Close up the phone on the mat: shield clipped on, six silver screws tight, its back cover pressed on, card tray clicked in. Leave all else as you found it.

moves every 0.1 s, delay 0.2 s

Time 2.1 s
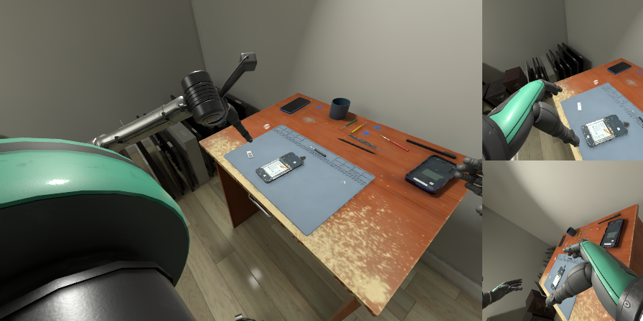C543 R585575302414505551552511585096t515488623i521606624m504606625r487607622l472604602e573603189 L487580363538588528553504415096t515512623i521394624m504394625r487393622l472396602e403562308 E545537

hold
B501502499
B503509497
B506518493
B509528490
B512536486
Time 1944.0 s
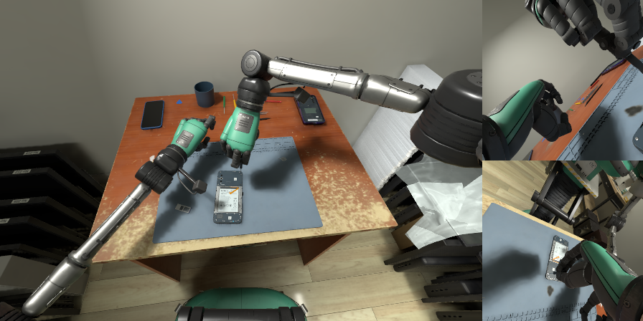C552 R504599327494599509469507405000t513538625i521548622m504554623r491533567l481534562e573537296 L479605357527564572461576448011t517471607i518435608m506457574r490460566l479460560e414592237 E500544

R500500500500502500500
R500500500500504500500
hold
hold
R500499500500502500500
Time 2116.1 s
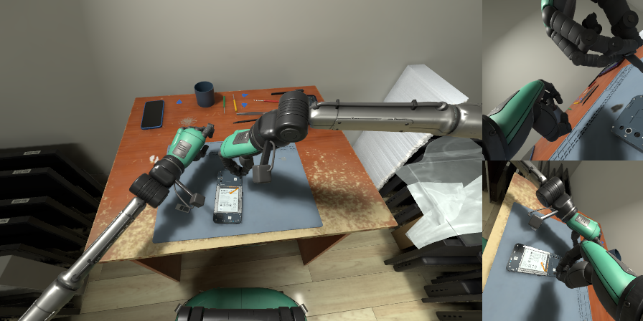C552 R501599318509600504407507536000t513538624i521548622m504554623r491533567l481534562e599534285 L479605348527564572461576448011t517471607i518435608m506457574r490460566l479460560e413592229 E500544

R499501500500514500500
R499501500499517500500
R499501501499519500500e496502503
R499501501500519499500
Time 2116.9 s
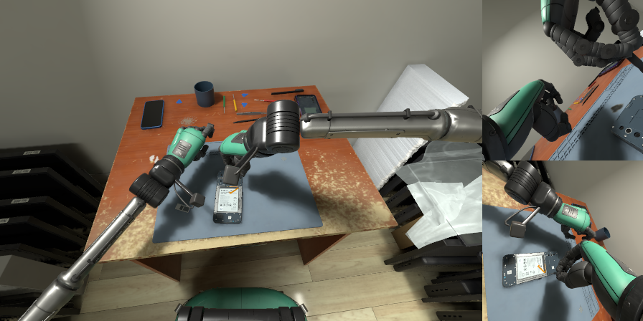C552 R500599318510599499430508571000t513538624i521548622m504554623r491533567l481534562e595536287 L479605348527564572461576448011t517471607i518435608m506457574r490460566l479460560e413592229 E500544

R499501501499519499500e488502507
R499501501500519499500
R500501501500517499500
R500501500500513499500
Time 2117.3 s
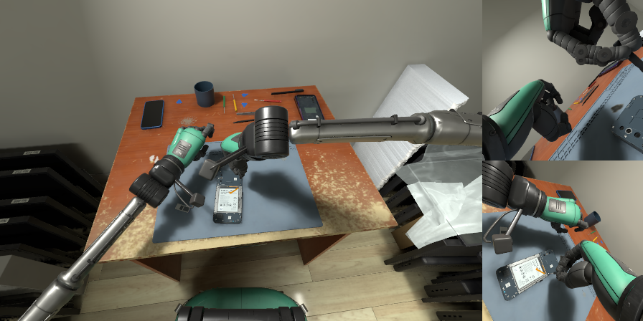C552 R500599318509599496451508587000t513538624i521548622m504554623r491533567l481534562e591537289 L479605348527564572461576448011t517471607i518435608m506457574r490460566l479460560e413592229 E500544

hold
R500501500499503500500
hold
hold
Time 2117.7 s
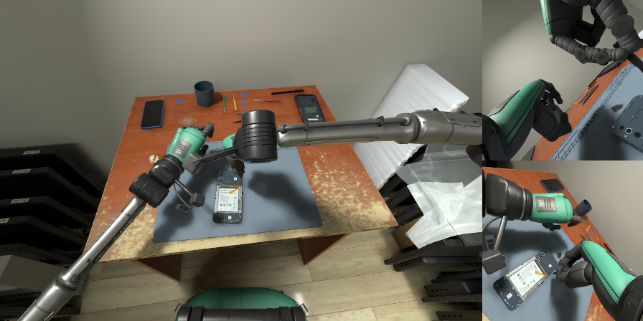C552 R500599318509599495464508593000t513538624i521548622m504554623r491533567l481534562e589538290 L479604348527564572461576448011t517471607i518435608m506457574r490460566l479460560e413592229 E500544

R501501501500504499500
R501501501500508499500
R501501502500513500500
R501501501499516500500
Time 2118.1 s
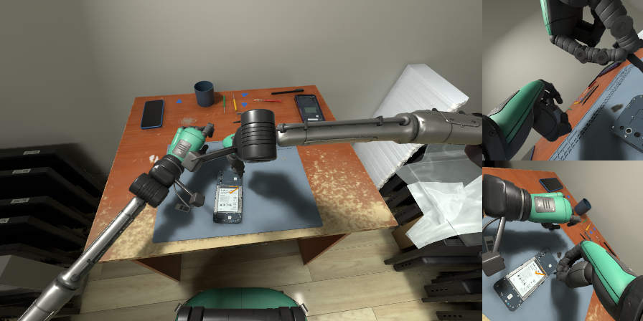C552 R500599319509599494470508595000t513538624i521548622m504554623r491533567l481534562e588538290 L479604348527564572461576448011t517471607i518435608m506457574r490460566l479460560e413592229 E500544

R501501501499518499500e487502505
R501501501499518499500
R500501501500518499500
R500501500499517499500
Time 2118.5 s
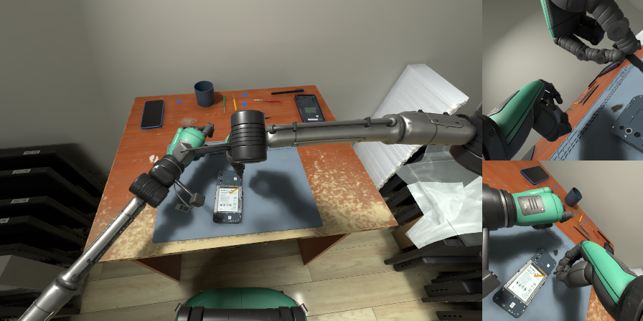C552 R500599319507599492490509599000t513538624i521548622m504554623r491533567l481534562e584539292 L479604348527564572461576448011t517471607i518435608m506457574r490460566l479460560e413592229 E500544

R500501500499515499500
R500501500499512500500
R501501500500507500500
hold
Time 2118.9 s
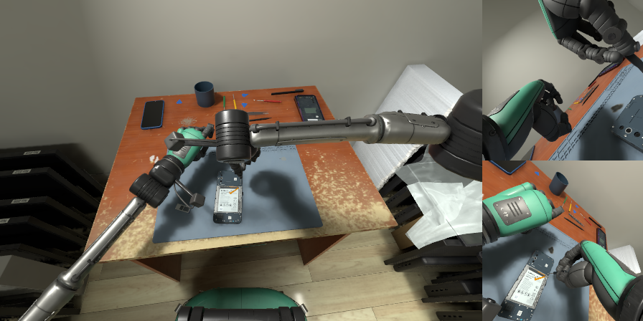C552 R500599320506599490512509599000t513538624i521548622m504554623r491533567l481534562e579542293 L479605348527564572461576448011t517471607i518435608m506457574r490460566l479460560e413592229 E500544

hold
hold
R499501500500504500500
R499501500500509500500
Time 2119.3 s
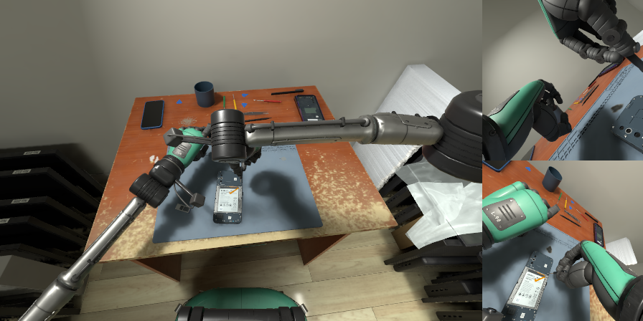C552 R500599320505599490517509598000t513538624i521548622m504554623r491533567l481534562e579542294 L479605348527564572461576448011t517471607i518435608m506457574r490460566l479460560e413592229 E500544

R499501500499514499500e488502503
R500501500499517499500
R500501501499518499500
R500501501499518500500e487499504
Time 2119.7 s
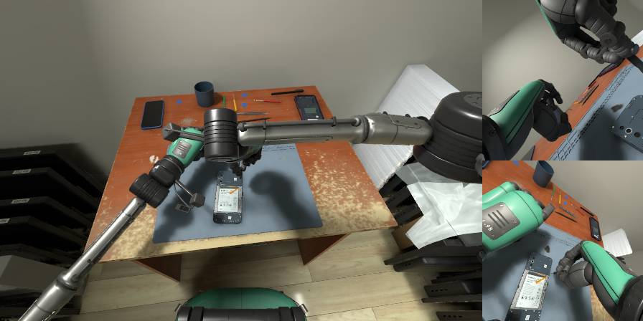C552 R500599320504599489533509594000t513538624i521548622m504554623r491533567l481534562e575543294 L479605348527564572461576448011t517471607i518435608m506457574r490460566l479460560e413592229 E500544

R501501501499519500500e487492505
R501501501500519500500e486489505
R501501501500519499500e486489504
R501501500499519499500e486489504
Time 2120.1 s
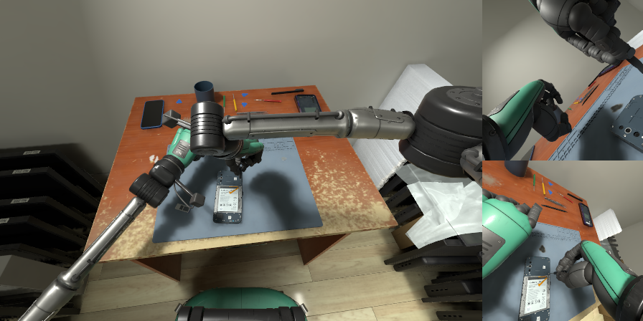C552 R500599321500599489559509580000t513538624i521548622m504554623r491533567l481534562e570541296 L479604348527564572461576448011t517471607i518435608m506457574r490460566l479460560e413592229 E500544

R501501500499519500500e487489504
R501501501499519500500e488490503
R501501501499518500500e488490503
R501501500499518500500e489490502
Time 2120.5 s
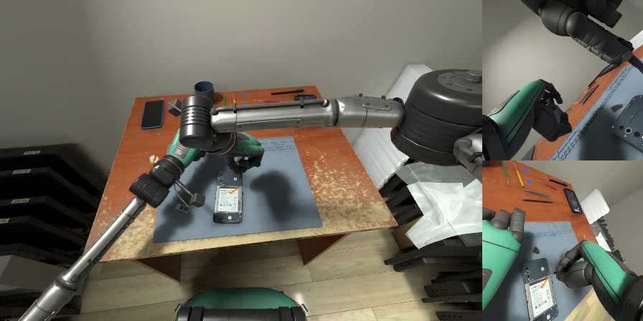C552 R501599321498599488578509562000t513538624i521548622m504554623r491533567l481534562e565537298 L479605348527564572461576448011t517471607i518435608m506457574r490460566l479460560e413592229 E500544

R501501500500519500500e489490502
R501501500500519500500e488489502
R501501500499516500500e491489501
R500501500499512500500e492489501
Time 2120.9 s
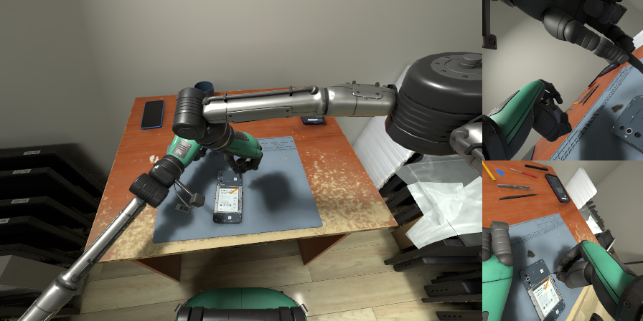C552 R501599321495599489591509540000t513538624i521548622m504554623r491533567l481534562e561532298 L479605348527564572461576448011t517471607i518435608m506457574r490460566l479460560e413592229 E500544

R500501500499507500500
hold
hold
hold
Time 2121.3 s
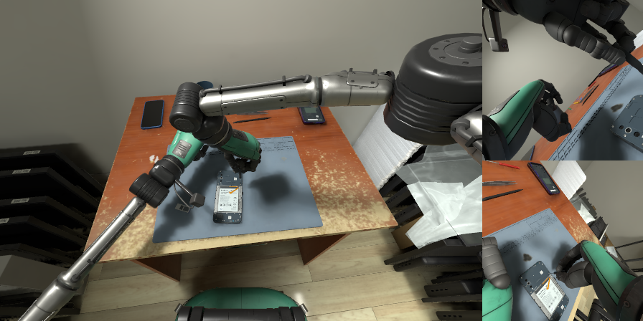C552 R501599321494599489595509531000t513538624i521548622m504554623r491533567l481534562e559529299 L479604348527564572461576448011t517471607i518435608m506457574r490460566l479460560e413592229 E500544

hold
R501499499500500500500
R501498499500501500500
R501498500500497500500
R500498500500491500500
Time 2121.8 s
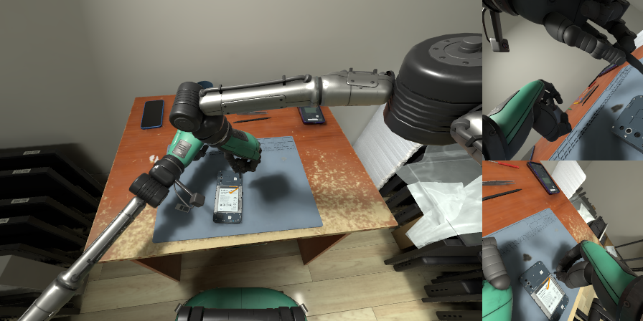C552 R501599321494599489595509531000t513538624i521548622m504554623r491533567l481534562e559529299 L479604348527564572461576448011t517471607i518435608m506457574r490460566l479460560e413592229 E500544

R498498500500480500500
R497498499500470501500
R497499498501457501500e518484498
R497499498501447501500
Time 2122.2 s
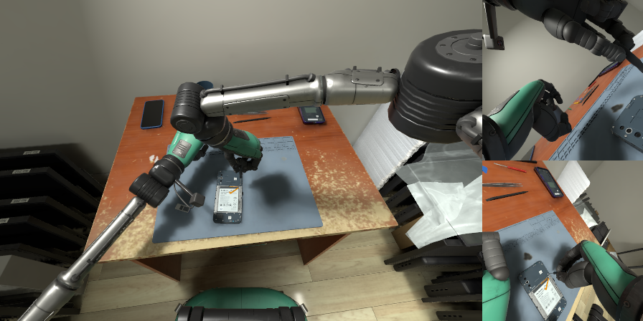C552 R501598321496599488588509547000t513538624i521548622m504554623r491533567l481534562e561527298 L479604348527564572461576448011t517471607i518435608m506457574r490460566l479460560e413592229 E500544

R498499497501442500500e530481495
R498500496501441500500
R498499496501441501500e539487490
R499499495501441501500e542488486
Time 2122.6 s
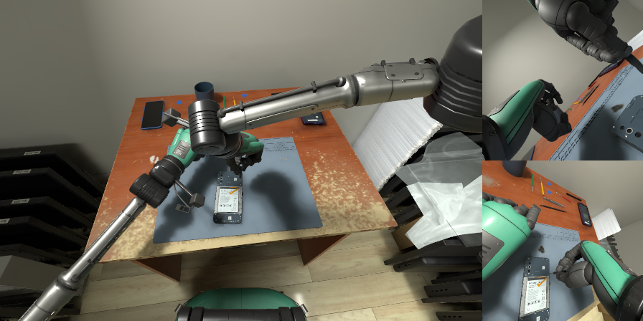C552 R500599320505599489524509597000t513538624i521548622m504554623r491533567l481534562e572521297 L479605348527564572461576448011t517471607i518435608m506457574r490460566l479460560e413593229 E500544

R501499495501441501500e540490484
R501499495500441501500e535493484
R502500496500446501500e527493486
R502499498500451501500e516485489
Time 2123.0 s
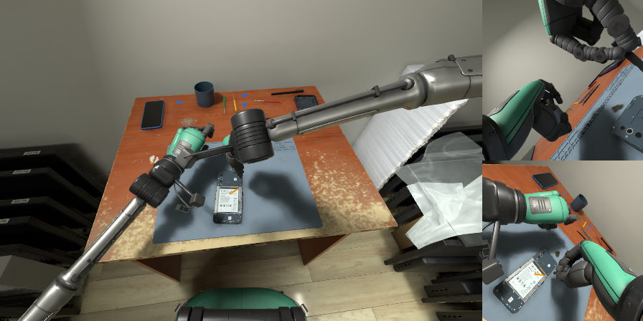C552 R500598318511599496454509588000t513538624i521548622m504554623r491533567l481534562e587517291 L479605348527563573461576448011t517471607i518435608m506457574r490460566l479460560e413593229 E500544

R503499499500456501500
R503499500500460501500
R503500501500463501500
R502500501500463501500e508523500
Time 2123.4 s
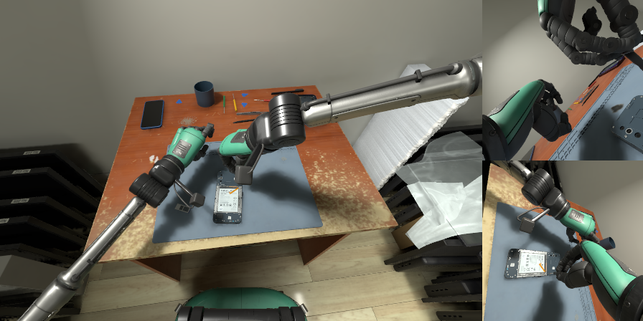C552 R501598317511599503409509540000t513538624i521548622m504554623r491533567l481534562e592512287 L479605348527564572461576448011t517471607i518435608m506457574r490460566l479460560e413592229 E500544

R502500500500460501500e509543501
R504500500500456501500e504548502
R505500500501451501500
R504500501501446501500
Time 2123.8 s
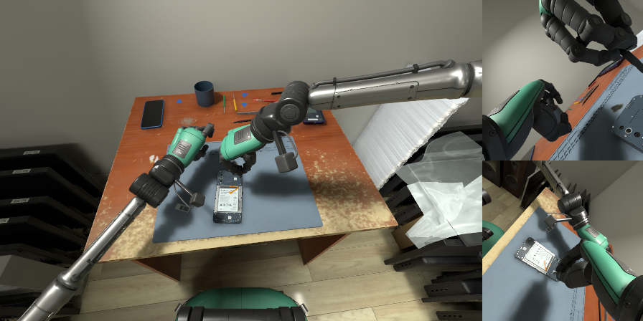C552 R502598317506599508402507481000t513538624i521548622m504554623r491533567l481534562e595525288 L479605348527564572461576448011t517471607i518435608m506457574r490460566l479460560e413592229 E500544

R503500501501442500500e467514516
R502500502501440500500
R502500503501445500500e460503515
R501500503500454500500
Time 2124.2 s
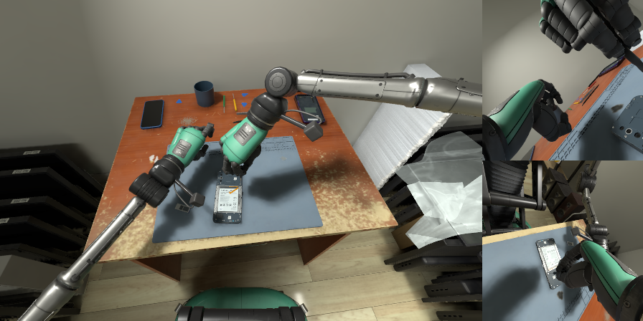C552 R503598318497599511443507418000t513538624i521548622m504554623r491533567l481534562e584533293 L479604348527564572461576448011t517471607i518435608m506457574r490460566l479460560e413592229 E500544

R501500502501469500500
R501501501501487499500
R501502500501501499500
R500501500500506499500
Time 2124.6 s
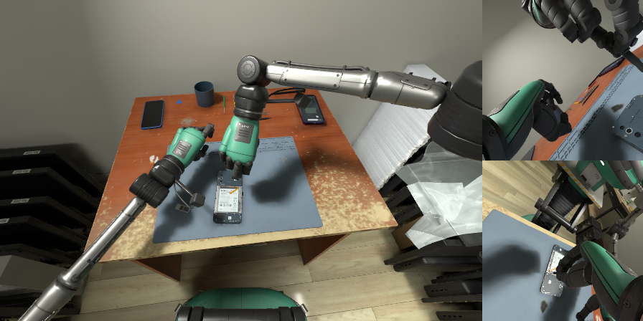C552 R504598319492599508485507401000t513538624i521548622m504554623r491533567l481534562e575534296 L479605348527564572461576448011t517471607i518435608m506457574r490460566l479460560e413592229 E500544

R500501500500506500500
R500500500
hold
hold
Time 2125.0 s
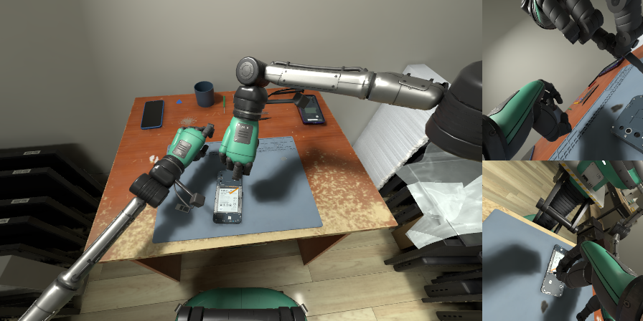C552 R503599319493599509479507403000t513538624i521548622m504554623r491533567l481534562e576534296 L479605348527564572461576448011t517471607i518435608m506457574r490460566l479460560e413592229 E500544

hold
R500500500
hold
R500501500
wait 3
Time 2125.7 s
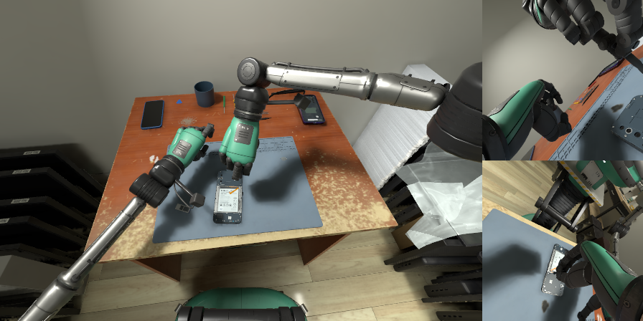C552 R504599319493599509478507403000t513538624i521548622m504554623r491533567l481534562e576534296 L479605348527564572461576448011t517471607i518435608m506457574r490460566l479460560e413592229 E500544

hold
R500499499
hold
R500498500500501500500
R500499500500502500500
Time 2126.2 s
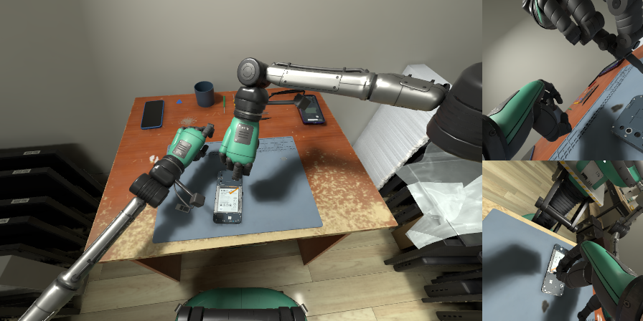C552 R504599319493599509479507403000t513538624i521548622m504554623r491533567l481534562e576534296 L479605348527564572461576448011t517471607i518435608m506457574r490460566l479460560e413592229 E500544

R500499500500504500500e502496500
R500500499500504500500
hold
R500500500500501500500
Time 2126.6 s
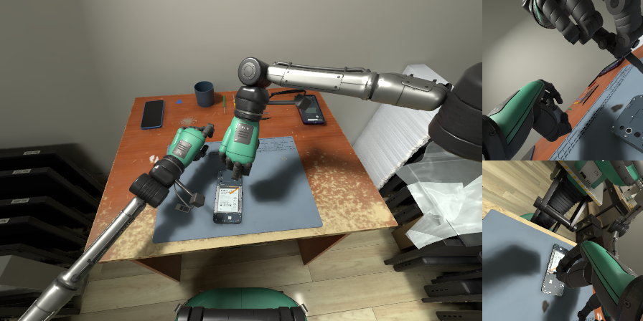C552 R504599319493599509474507404000t513538624i521548622m504554623r491533567l481534562e577533295 L479605348527564572461576448011t517471607i518435608m506457574r490460566l479460560e413592229 E500544

hold
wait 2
R499499499500502500500
R499499499500504500500
hold
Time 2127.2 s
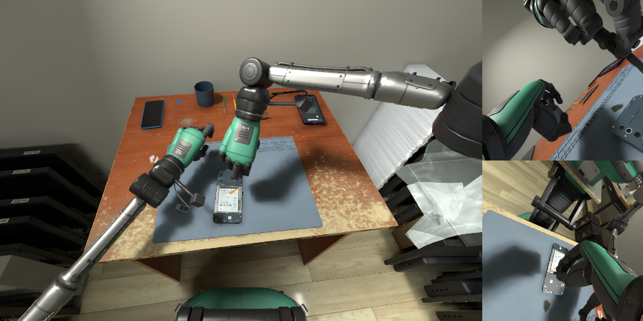C552 R504599319493599509473507404000t513538624i521548622m504554623r491533567l481534562e577533295 L479605348527564572461576448011t517471607i518435608m506457574r490460566l479460560e413592229 E500544

R501500500
hold
hold
hold
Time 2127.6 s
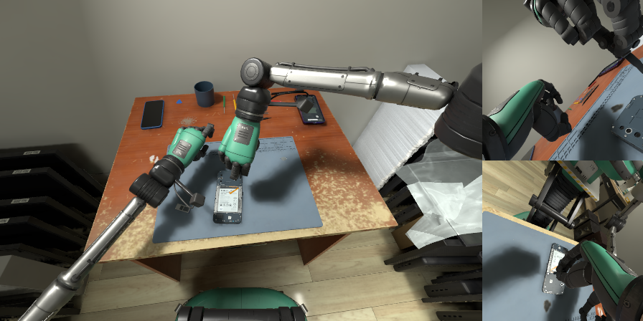C552 R503599319494599509470507405000t513538624i521548622m504554623r491533567l481534562e578533295 L479605348527564572461576448011t517471607i518435608m506457574r490460566l479460560e413592229 E500544

R500500499500502500500
R500500499500504500500
hold
R500499500
hold
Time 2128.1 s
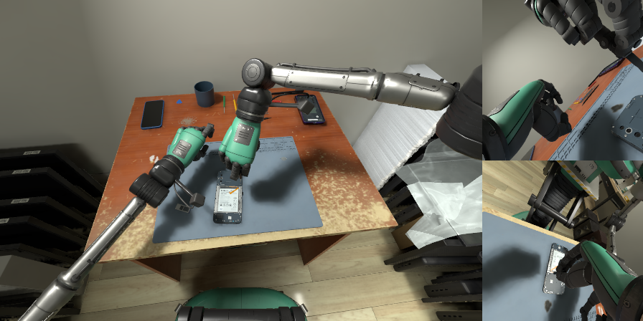C552 R504599319494599510467507406000t513538624i521548622m504554623r491533567l481534562e579533295 L479605348527564572461576448011t517471607i518435608m506457574r490460566l479460560e413592229 E500544

hold
R500500500
R500501500
hold
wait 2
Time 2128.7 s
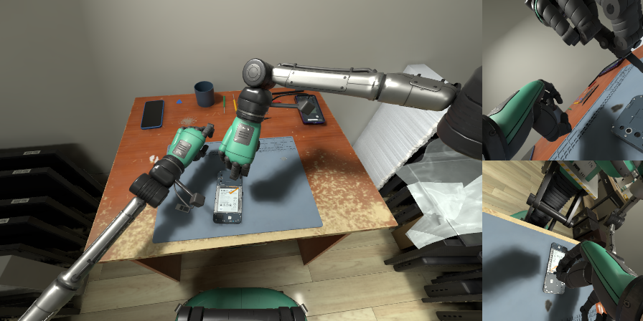C552 R503599319494599510467507406000t513538624i521548622m504554623r491533567l481534562e578533295 L479605348527564572461576448011t517471607i518435608m506457574r490460566l479460560e413592229 E500544

R500499500
R500498500
R500498500500501500500
R500499499500502500500
R500500499500504500500
